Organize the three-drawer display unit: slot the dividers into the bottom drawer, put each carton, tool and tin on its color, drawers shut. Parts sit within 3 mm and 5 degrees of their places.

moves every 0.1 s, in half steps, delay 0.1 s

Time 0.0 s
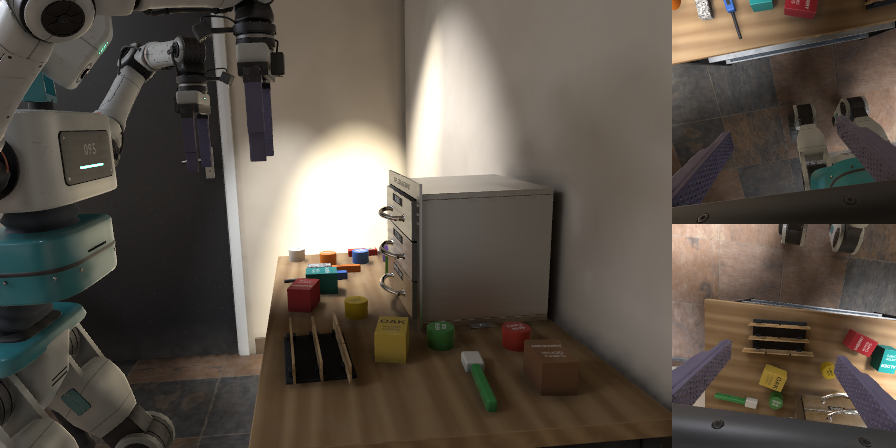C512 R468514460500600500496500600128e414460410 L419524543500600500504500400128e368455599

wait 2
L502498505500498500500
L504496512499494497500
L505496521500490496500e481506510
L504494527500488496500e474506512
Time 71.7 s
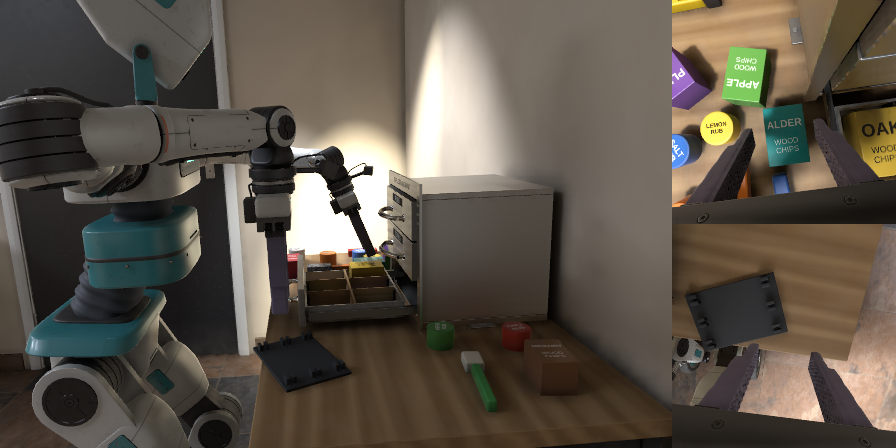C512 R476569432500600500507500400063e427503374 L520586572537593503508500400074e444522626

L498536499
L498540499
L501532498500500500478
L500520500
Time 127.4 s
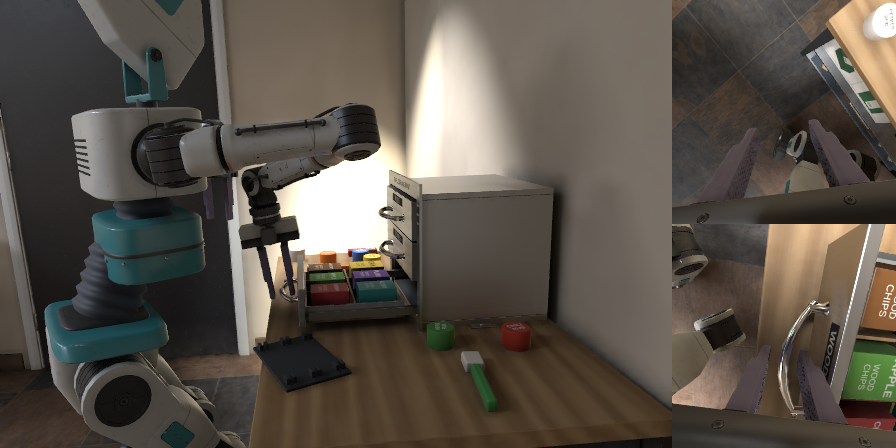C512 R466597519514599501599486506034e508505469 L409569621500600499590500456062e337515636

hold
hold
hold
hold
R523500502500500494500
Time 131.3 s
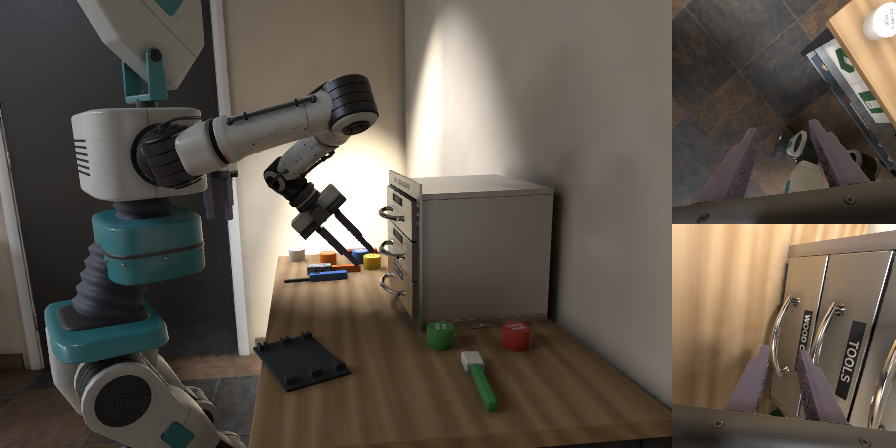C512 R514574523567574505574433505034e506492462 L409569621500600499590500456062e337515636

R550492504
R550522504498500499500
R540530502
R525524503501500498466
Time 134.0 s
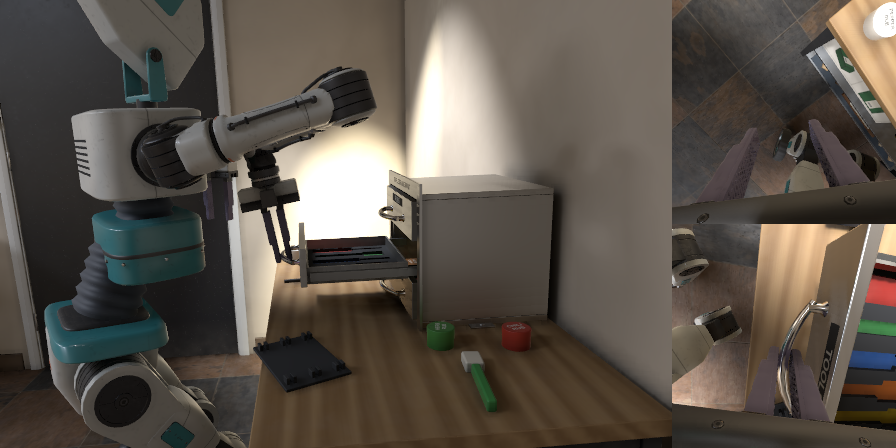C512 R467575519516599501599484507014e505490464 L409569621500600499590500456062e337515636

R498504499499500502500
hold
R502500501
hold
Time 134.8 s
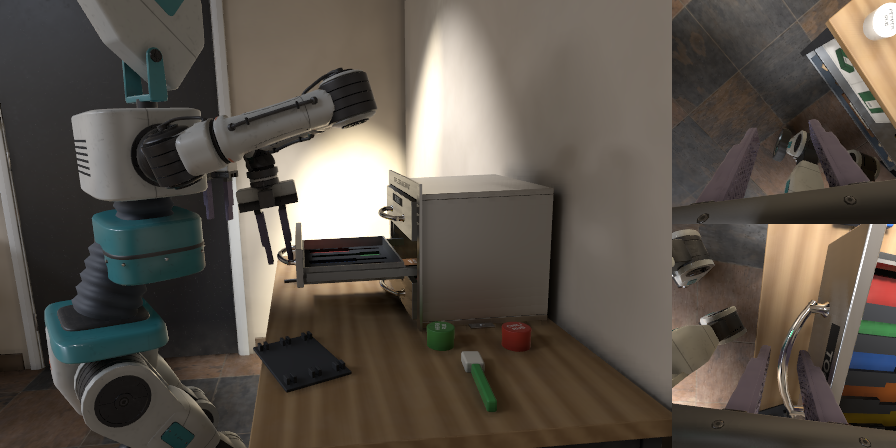C512 R466575519514599500599486507034e505490464 L409569621500600499590500456062e337515636

R497434490
R504434478499500502500
R518440464500502504500
R535450449500502506500
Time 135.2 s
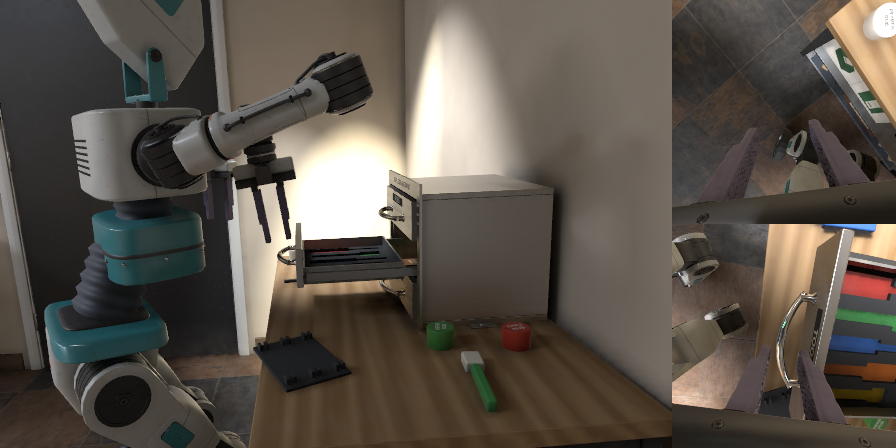C512 R466561516513599501599487507034e503485458 L409569621500600499590500456062e337515636

R560464433500502506500e477524376
R581476424500504504500
R592494417500504504500
R596510417500504504500
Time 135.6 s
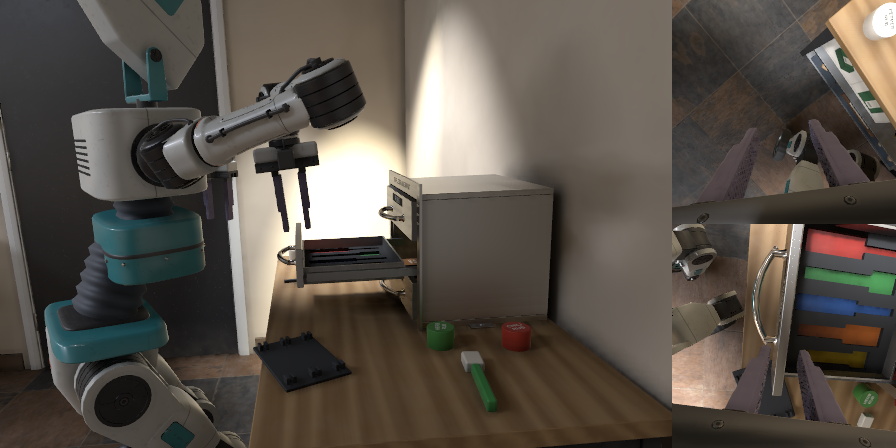C512 R480554501509600502600491504034e498490432 L409569621500600499590500456062e337515636

R596526417501504503500
R596536417504504501500
R594544416504504501500
R594550418502504501500
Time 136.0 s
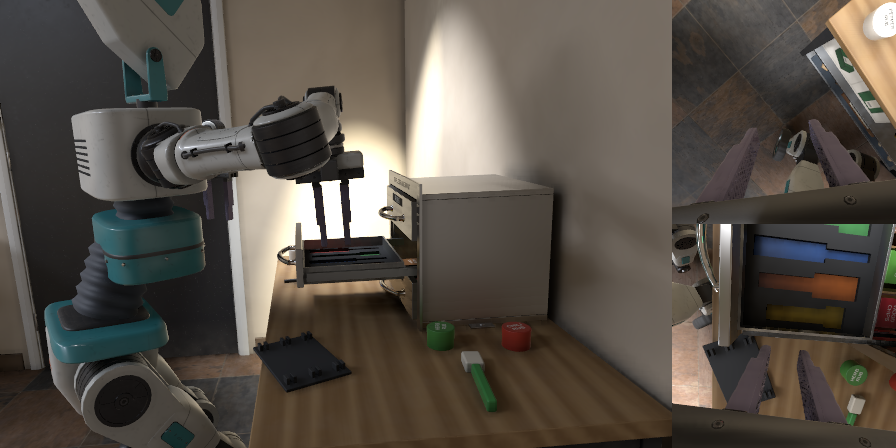C512 R501560483505600505600495501034e485505409 L409569621500600499590500456062e337515636

R591554419502504501500
R591556419502504501500
R591558419503504499500
R590560421504504500500
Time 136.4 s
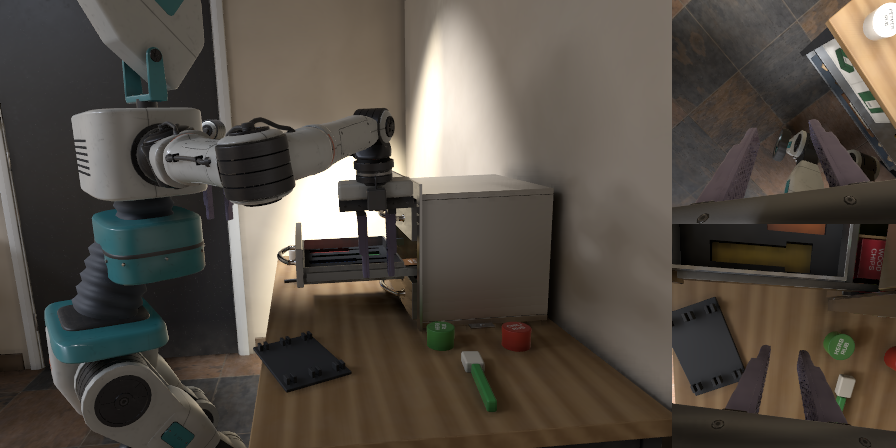C512 R520571465503600508600497498034e475512400 L409569621500600499590500456062e337515636

R588562420504504501500
R588564420502504501500
R587562424503504499500
R584558427503504499500
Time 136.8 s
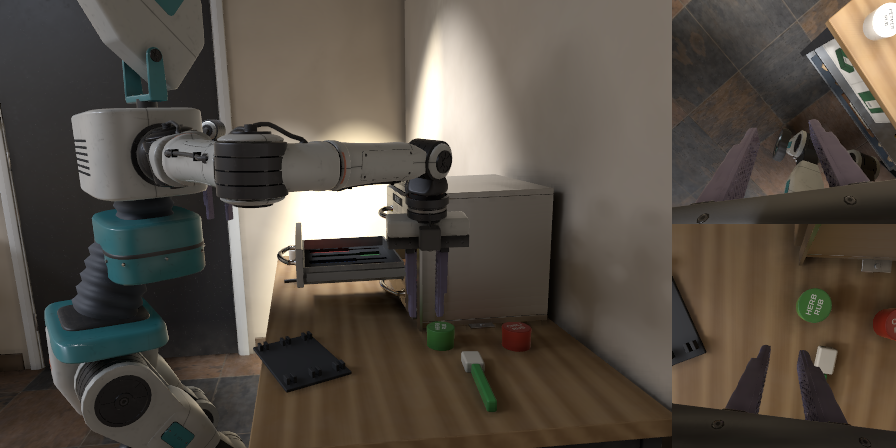C512 R538584448501599512600499495034e474513399 L409569621500600499590500456062e337515636

R573550438503502499500
R558542449500502500500
R541530464
R528520478
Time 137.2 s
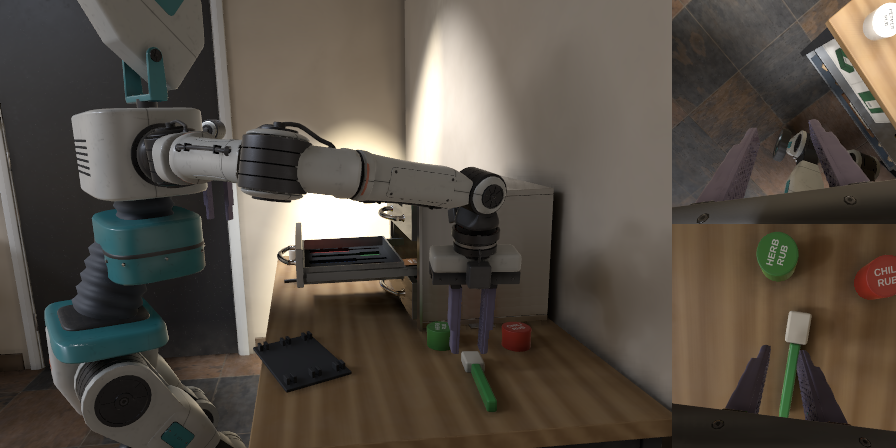C512 R552594435500599514600501493034e480513404 L409569621500600499590500456062e337515636

R515510489501500498500
hold
hold
hold
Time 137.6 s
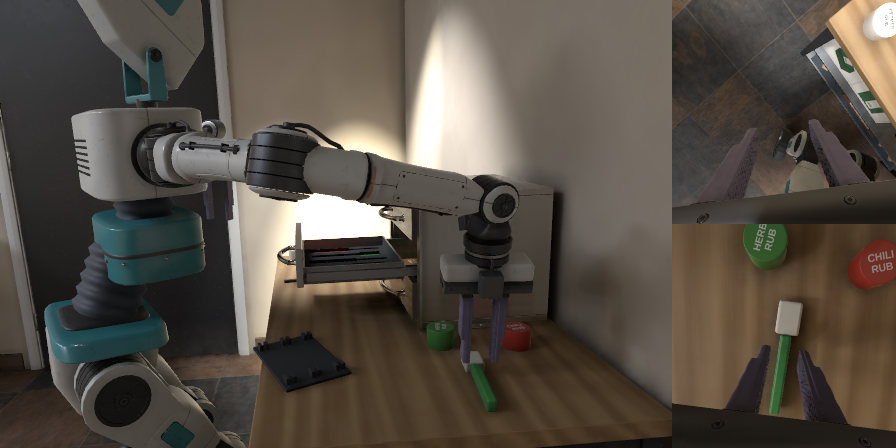C512 R554596433501599515600500494034e483513406 L409569621500600499590500456062e337515636

R500514500498502499500
R500528500
R499530502
R500524500500500500473
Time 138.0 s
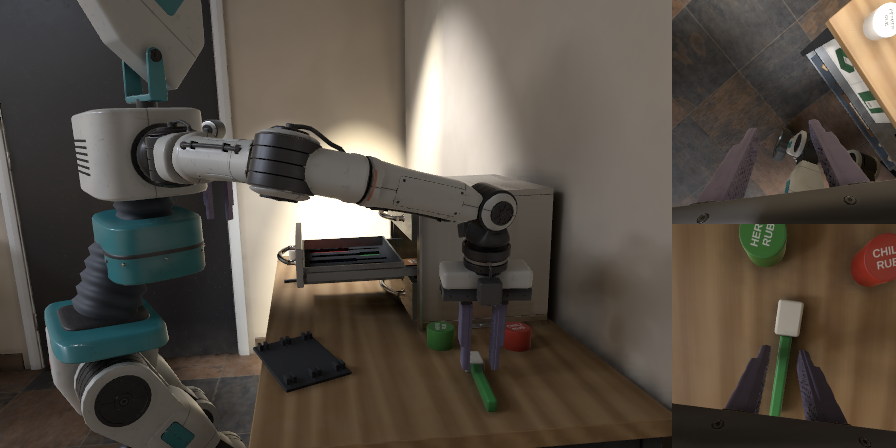C512 R554600433501599514600500493034e483513406 L409569621500600499590500456062e337515636

R500514500
R500506500
hold
hold
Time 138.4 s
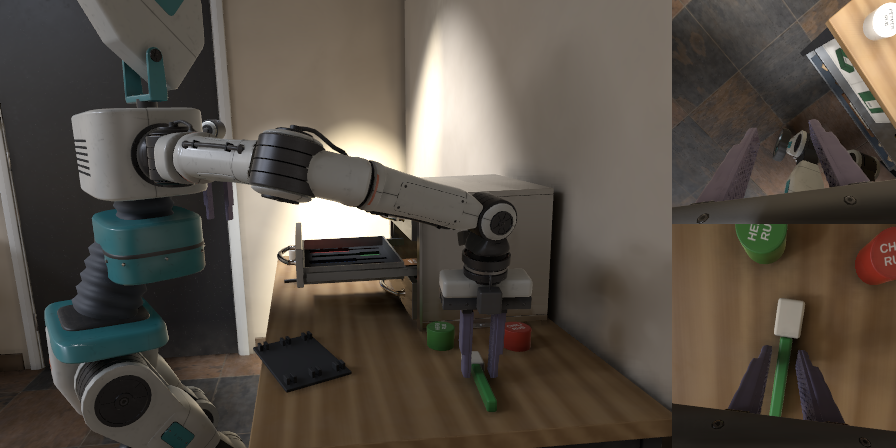C512 R554602433501599514600500493020e484513407 L409569621500600499590500456062e337515636

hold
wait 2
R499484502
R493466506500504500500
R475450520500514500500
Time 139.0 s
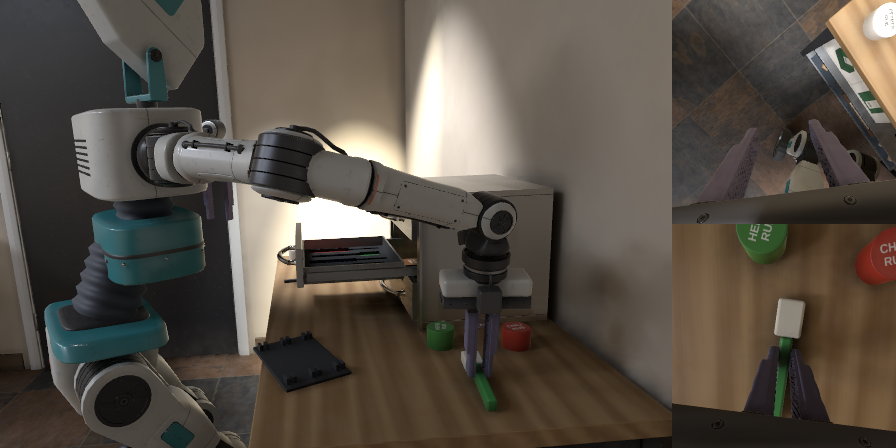C512 R554601433501599514600500493014e483513407 L409569621500600499590500456062e337515636

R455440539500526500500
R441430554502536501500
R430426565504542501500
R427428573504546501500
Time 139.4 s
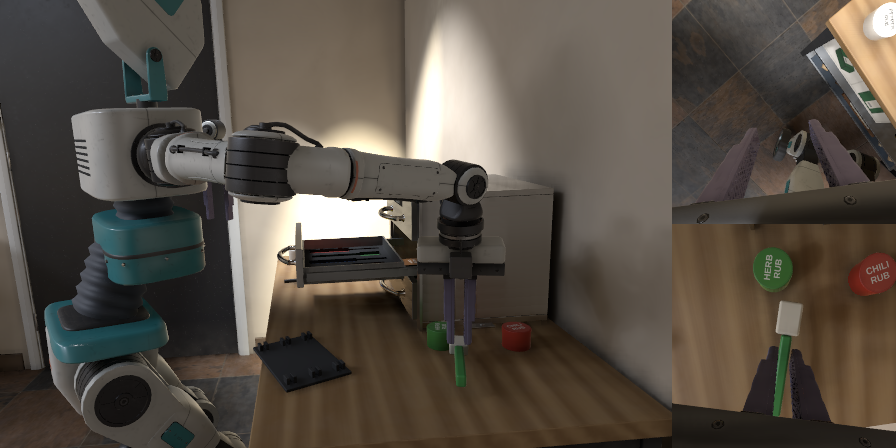C512 R546588441504599514597499475010e475513400 L409569621500600499590500456062e337515636

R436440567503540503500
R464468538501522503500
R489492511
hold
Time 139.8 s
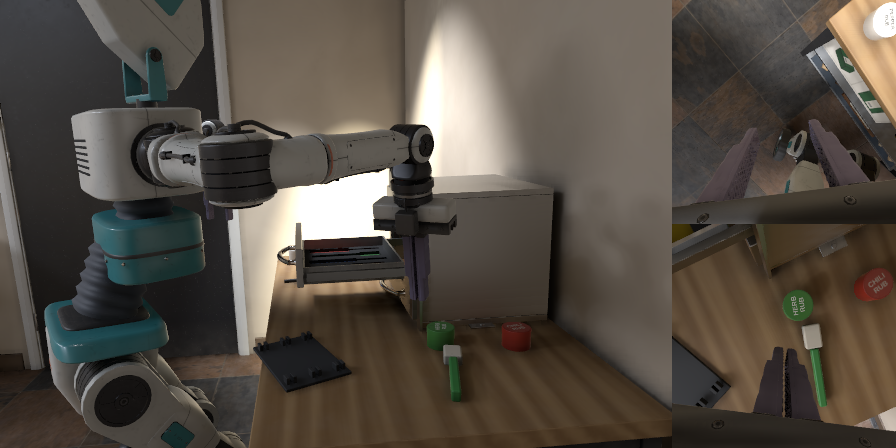C512 R533576454508599513587499450004e470513397 L409569621500600499590500456062e337515636

hold
R511516489498492499529
R523536474498484499500
R534556462500474500500
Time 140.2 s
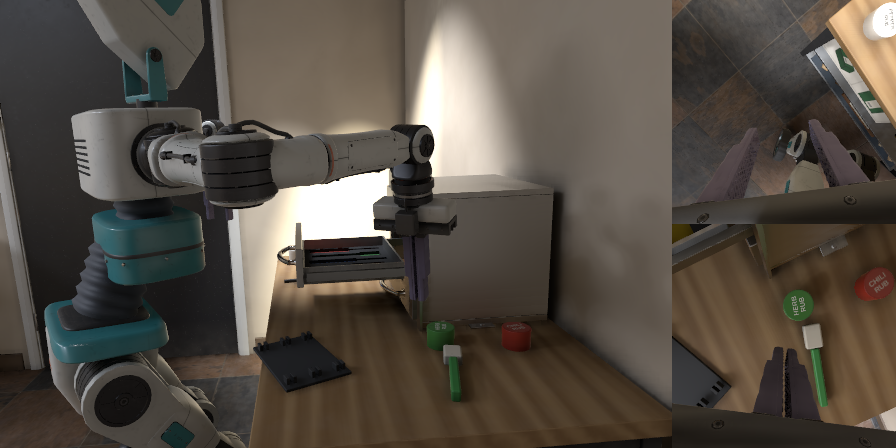C512 R534577453508599513588499452004e471513397 L409569621500600499590500456062e337515636

R541568456499468502500
R540564457498470499500
R534552466498476499500
R523536474498482499500
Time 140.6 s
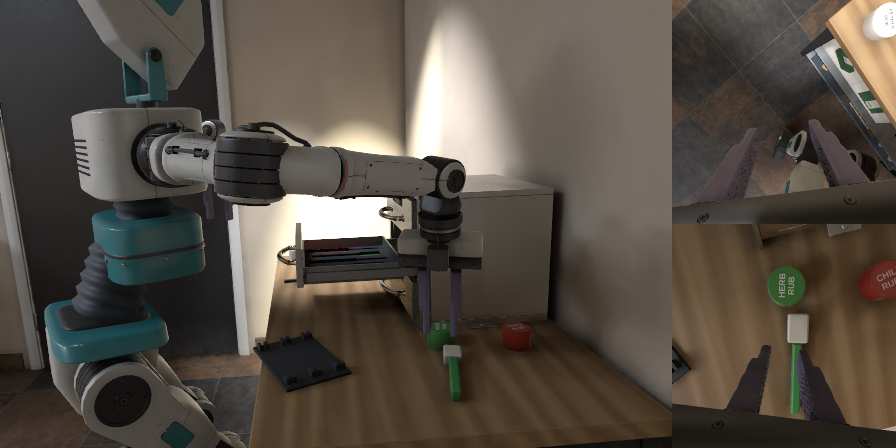C512 R542590444504599514596500471033e474513399 L409569621500600499590500456062e337515636

R515522484500488500500
R507510492
R503502497
hold
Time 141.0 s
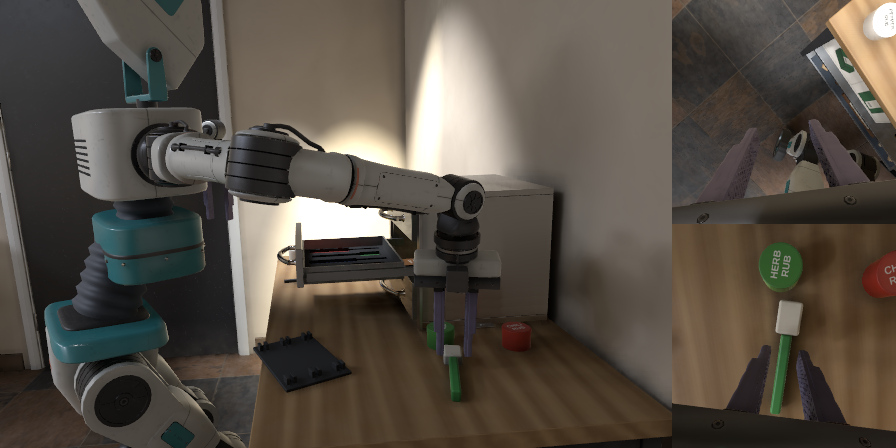C512 R546596440502599514598501481033e477513401 L409569621500600499590500456062e337515636

hold
R499514502
R499526502501500498500
R500528500
R500522500500500500475
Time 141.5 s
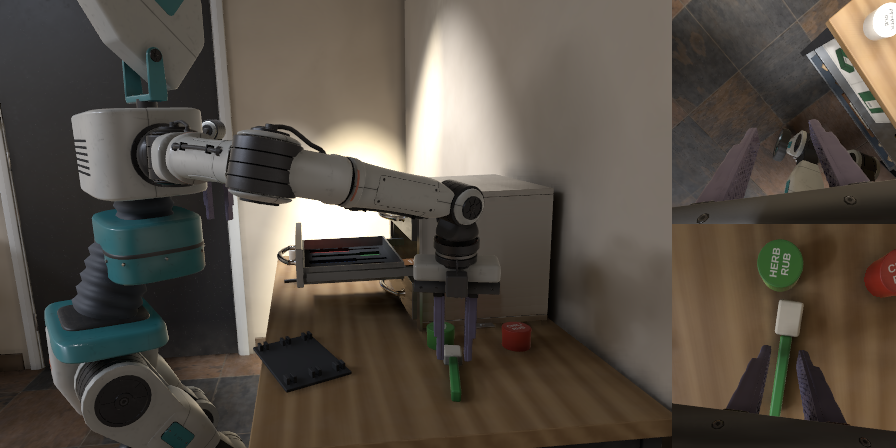C512 R546599440503599514598500481033e477513402 L409569621500600499590500456062e337515636

R500514500
R500508500
hold
hold
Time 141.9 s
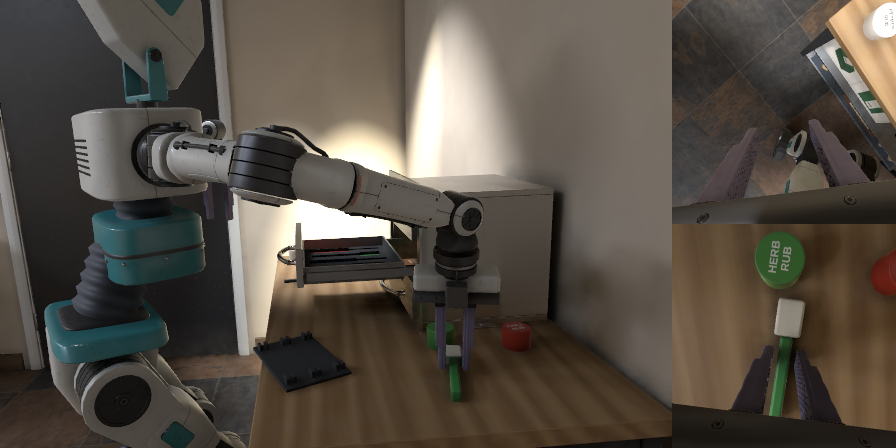C512 R546602440503599514598500481017e478513402 L409569621500600499590500456062e337515636

hold
hold
R499482502
R494464504500504500500
R484452509500512500500
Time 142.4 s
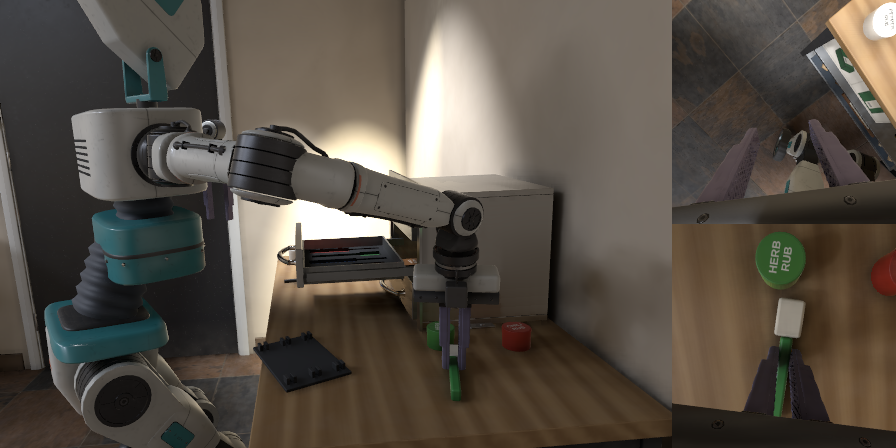C512 R546601440503599514598500481014e478513402 L409569621500600499590500456062e337515636

R475448516500520500500
R467444526500526500500
R459438534500530500500
R449430549500538500500
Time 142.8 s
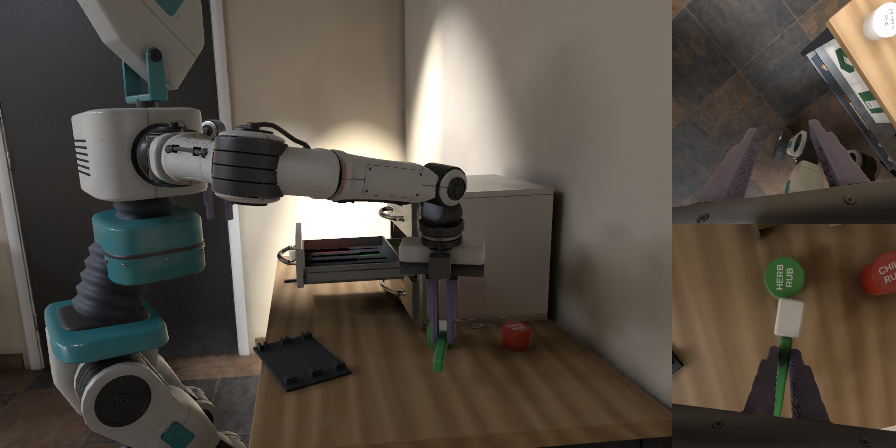C512 R541590444505599513594499467014e472512398 L409569621500600499590500456062e337515636

R440426567502548501500
R439428580502550501500
R441434587502550501500
R444444596502548501500
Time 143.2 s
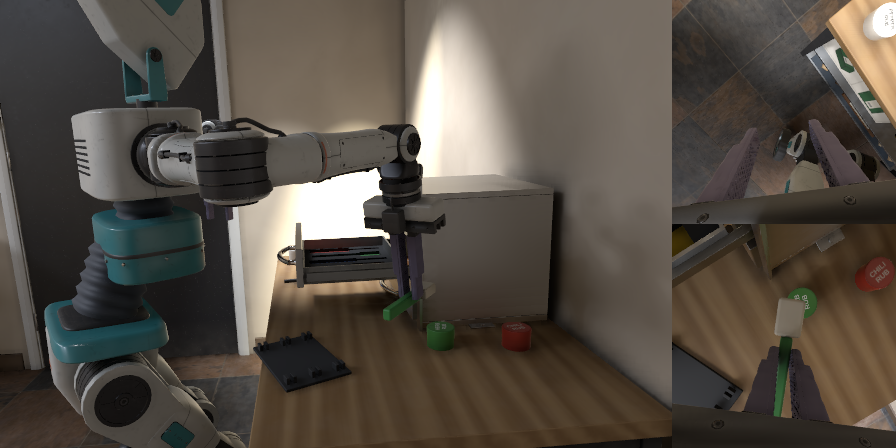C512 R529574457511599511579498438014e469512396 L409569621500600499590500456062e337515636

R448456602502544501500
R454468604504540501500
R458480604503538503500e575480567 Le499500502
R464490610501536503500e580474587
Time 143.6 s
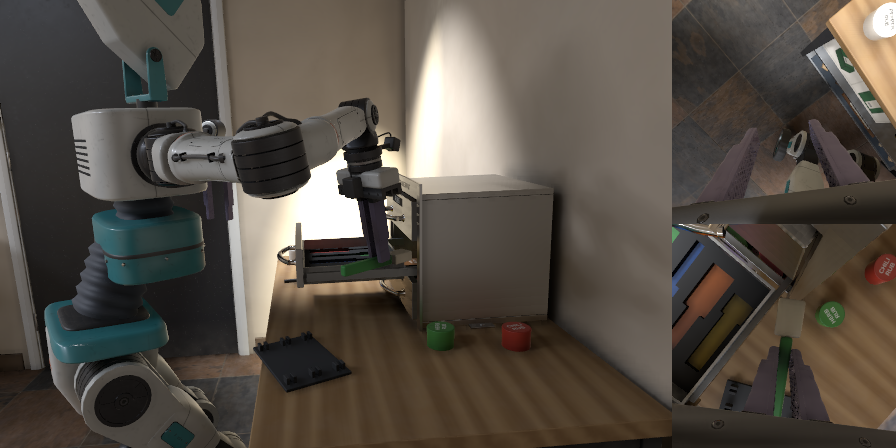C512 R518564479514599508554499416014e481510405 L409569621500600500590500456062e337515636

R468496616499534502500e581472606
R471506622501532503500e573480616
R476510624502532501500e562484622
R479516621502530501500e548484626
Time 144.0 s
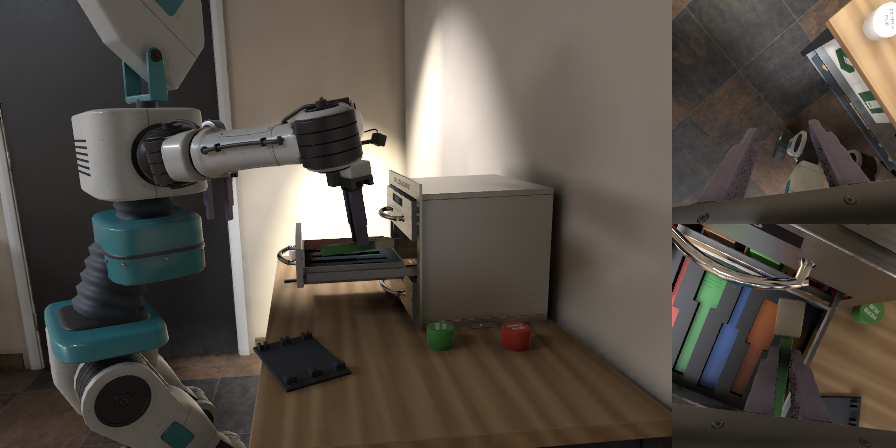C512 R510563504514599503531499405014e499505427 L409569621500600500590500456062e337516636

R482518613502526501500e534492618
R488520594502522501500e520498598
R492522572503516499500e510504579
R496524544503510499500
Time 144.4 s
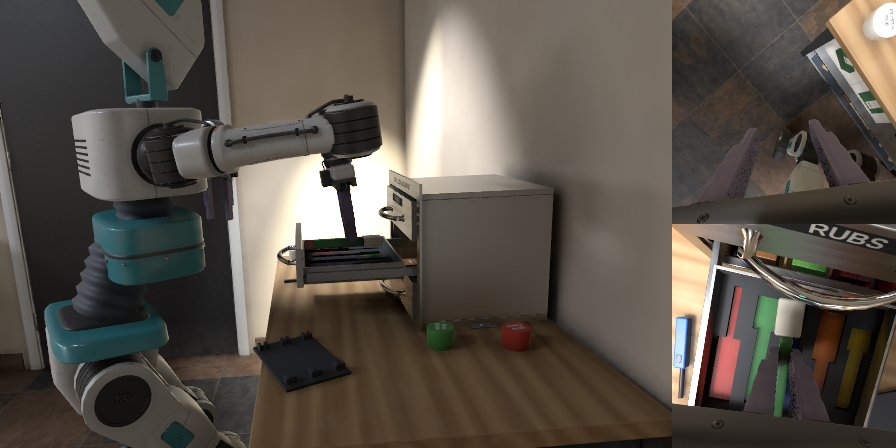C512 R507567528514599500512499401014e507503453 L409569621500600500590500456062e337516636

R498522521
R500514506
R500504500500500500500
hold
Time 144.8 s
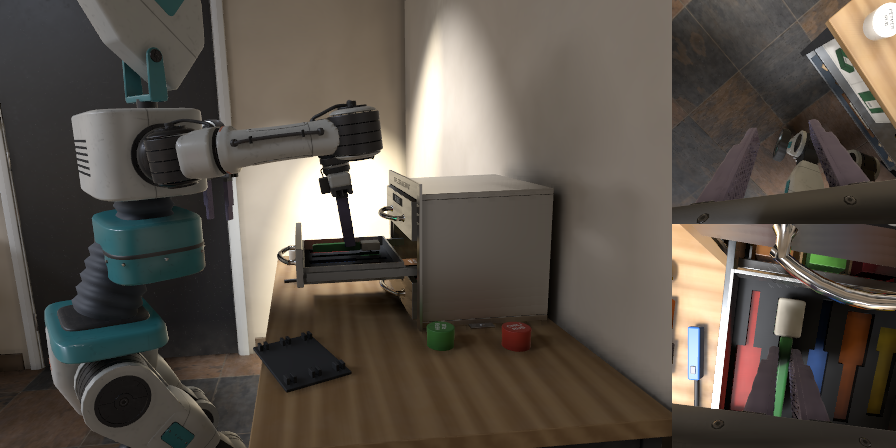C512 R506572534514599501507500400014e508505459 L409569621500600500590500456062e337516636

hold
R502500501
R500504500
R498510499
R500512500
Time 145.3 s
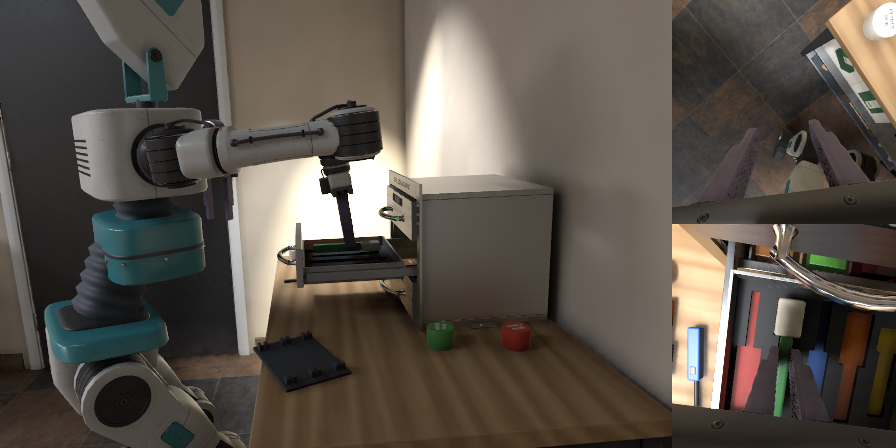C512 R506572534514599501507500400014e508505459 L409569621500600499590500456062e337516636

R500510500
R500510500
R500512500500502500510
R500510500500502500508
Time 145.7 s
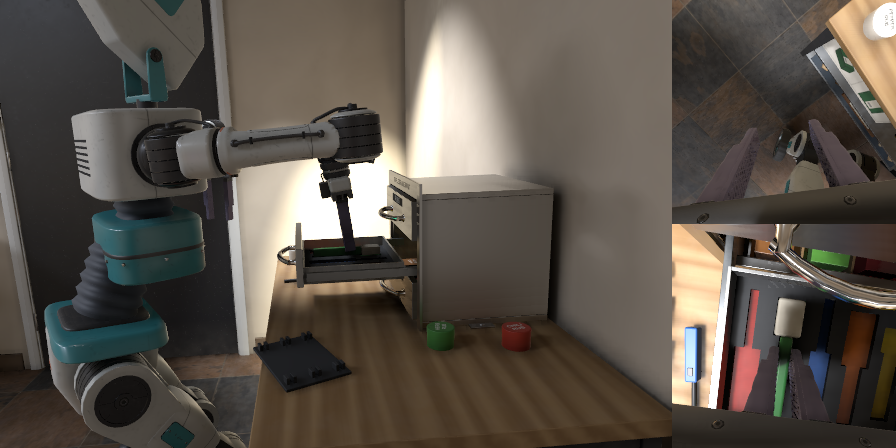C512 R506574534514599501507500400014e508506459 L409569621500600499590500456062e337516636

hold
R500502500
hold
hold
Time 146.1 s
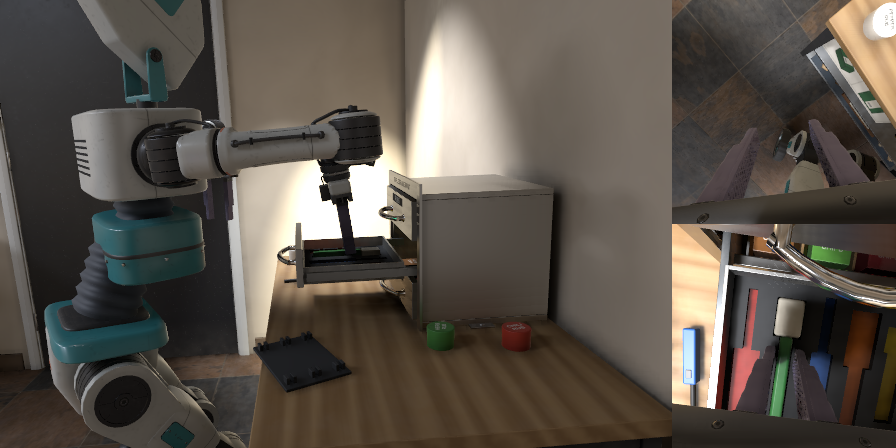C512 R506576534514599501506500400024e508507459 L409569621500600499590500456062e337516636

hold
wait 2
R497476497 L500482500
R495452490501500503500 L498462499
R499442463500500506500 L499452497
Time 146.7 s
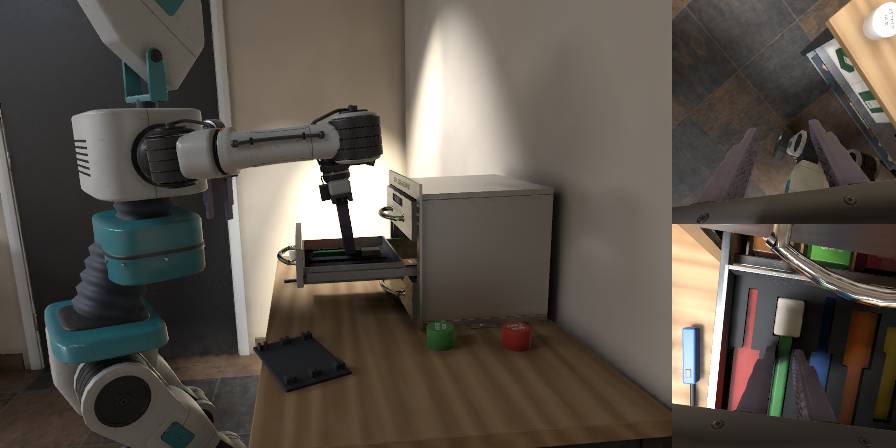C512 R506574534514599501506500400022e508506459 L409567621500600499590500456062e337516637

R508444435499500513500 L499452497
R512448423499500515500 L499462497
R512452425499500515500 L499476497
R509464443498500512500 L499490502
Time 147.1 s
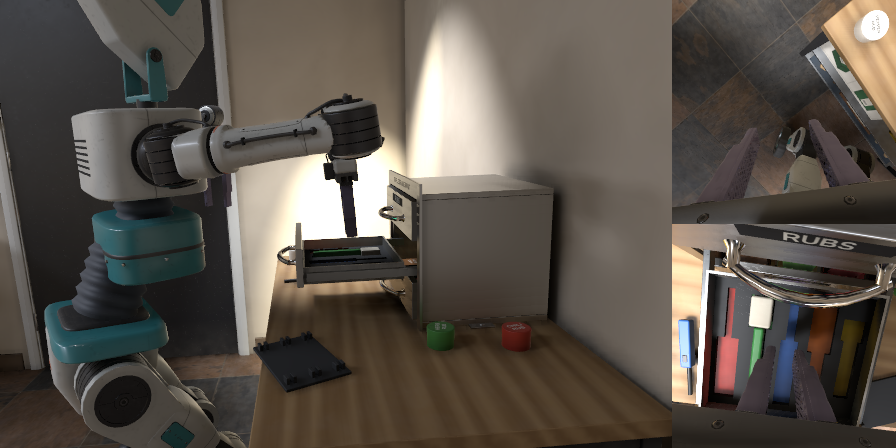C512 R507562522507600501506501400022e506503447 L409558621500600500590500456062e339514637

R505478464499500508500
R502492484 L500500500
R502498494
hold
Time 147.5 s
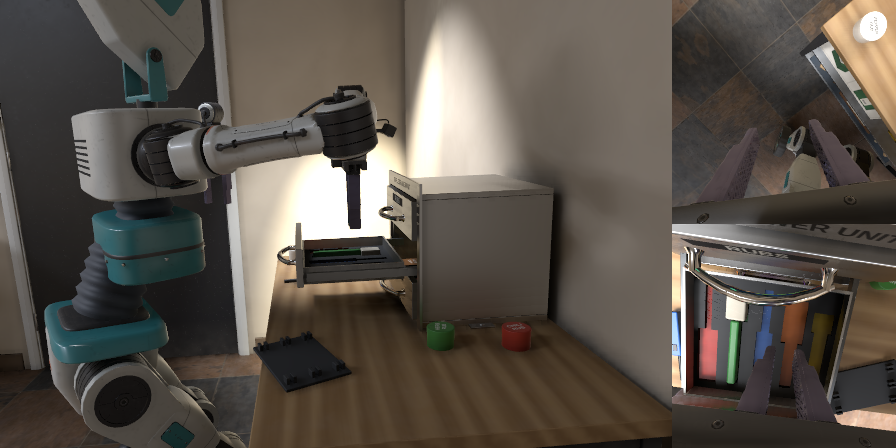C512 R508556513501600501506501400022e504502439 L408556621500600499590500456062e340514637

hold
hold
B500500496
B500500489
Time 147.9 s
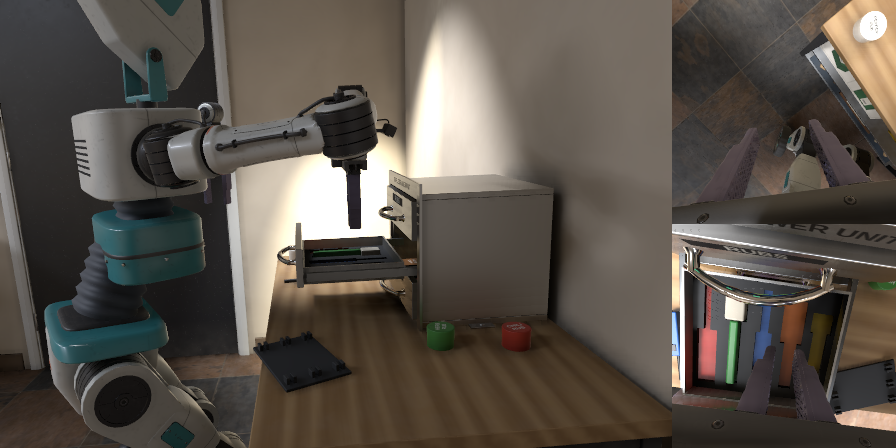C512 R508556513501600501506500400022e504502439 L409556621500600499590500456062e340514637

B500500481
B500500474
R501500498 L502500501 B500500467
B500500459
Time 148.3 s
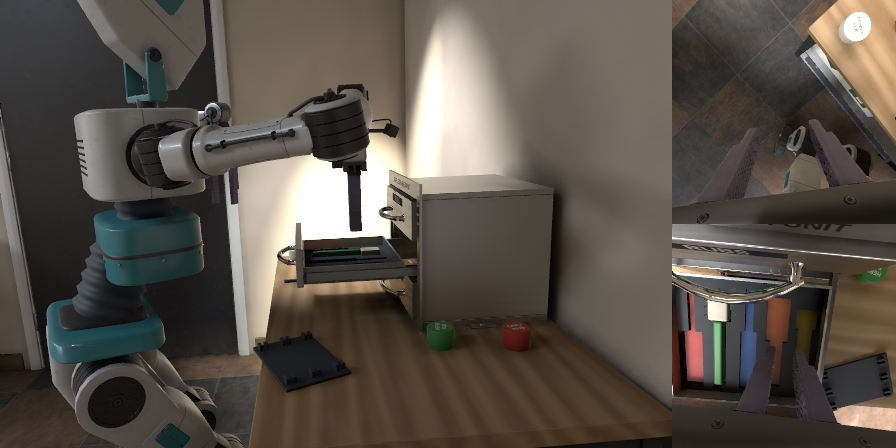C512 R509556505501600500500500400022e500502433 L416556619500600499587500450062e347514640

B500500452
L501500498 B500500447
R498500499 B500500441
B500500436
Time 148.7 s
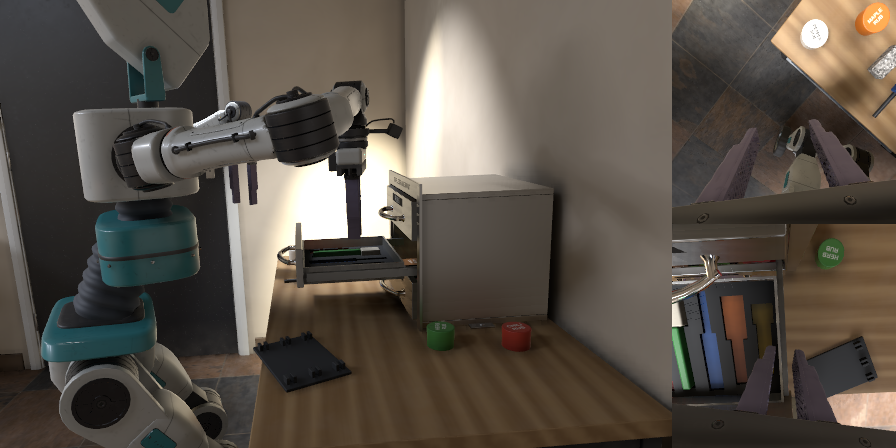C512 R507556487501600500485501401022e488502418 L433556613500600499578500438062e366514644

R501500498 B500500431
R501500498 B500500427
B500500423
L501498498 B500500421
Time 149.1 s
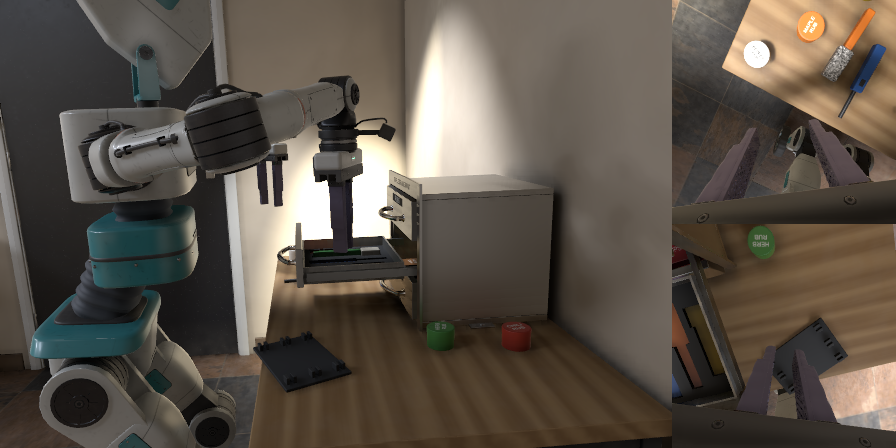C512 R500556461501600500464501407022e468502398 L454556601500600499563500423062e395514645

B500500419
B500500417
B500500416
B500500417
